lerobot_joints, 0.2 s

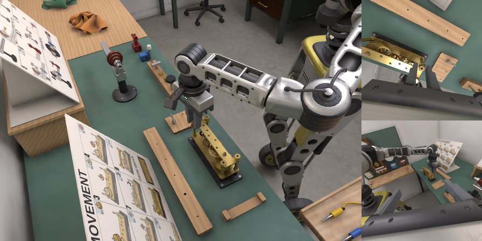R joints 46 44 -19 105 -60 83 -44, 411 -125 1196, -6 93 -35, 100 7 1, 110. L joints 62 48 -64 90 -108 94 72, 484 271 944, 0 0 -100, 57 -82 0, 21. Torso joints 476. Base. Camera 505 815 1536, 2 -68 -73, -100 4 -6
{"right_j1.pos": 46.2, "right_j2.pos": 43.9, "right_j3.pos": -18.9, "right_j4.pos": 105.1, "right_j5.pos": -60.3, "right_j6.pos": 83.3, "right_j7.pos": -43.8, "right_grip.pos": 100, "left_j1.pos": 62.3, "left_j2.pos": 47.6, "left_j3.pos": -64.4, "left_j4.pos": 89.5, "left_j5.pos": -108.2, "left_j6.pos": 94.2, "left_j7.pos": 71.8, "left_grip.pos": 19, "t1.pos": 476.3, "forward.pos": 0.0, "left.pos": 0.0, "turn_left.pos": 0.0}

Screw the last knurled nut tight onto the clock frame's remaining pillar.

{"right_j1.pos": 46.2, "right_j2.pos": 43.9, "right_j3.pos": -18.9, "right_j4.pos": 105.1, "right_j5.pos": -60.3, "right_j6.pos": 83.3, "right_j7.pos": -43.8, "right_grip.pos": 100, "left_j1.pos": 62.4, "left_j2.pos": 47.6, "left_j3.pos": -64.4, "left_j4.pos": 89.5, "left_j5.pos": -108.2, "left_j6.pos": 94.1, "left_j7.pos": 71.6, "left_grip.pos": 3, "t1.pos": 476.3, "forward.pos": -0.2, "left.pos": 0.0, "turn_left.pos": 0.0}
